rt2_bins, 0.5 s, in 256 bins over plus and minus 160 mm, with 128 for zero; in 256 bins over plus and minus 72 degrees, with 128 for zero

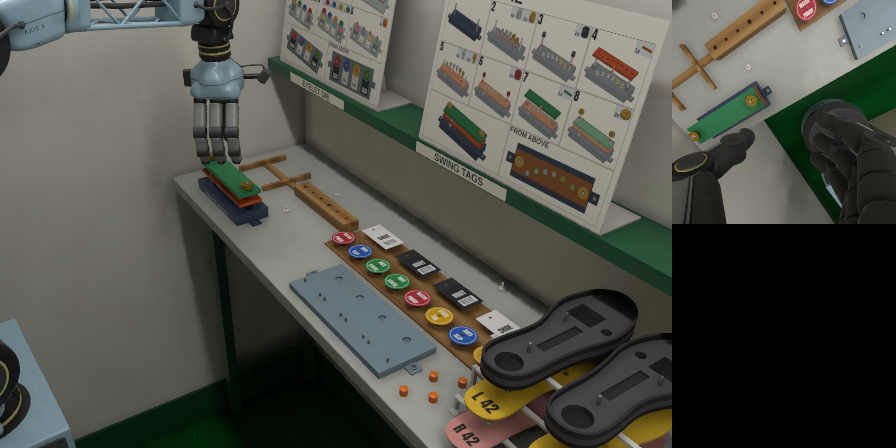R 627 161 222, 1 0 -100, -60 -80 -1, 79, tips 0 -52 176, 30 50 178, 0 50 178, -30 50 178. Base. Camera 68 -1015 783, 50 70 -51, 81 -58 -1

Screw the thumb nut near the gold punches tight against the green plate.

0 125 125 133 128 128 128 122 128 128 128 128 128 128 128 128 128 128 128 128 128 128 128
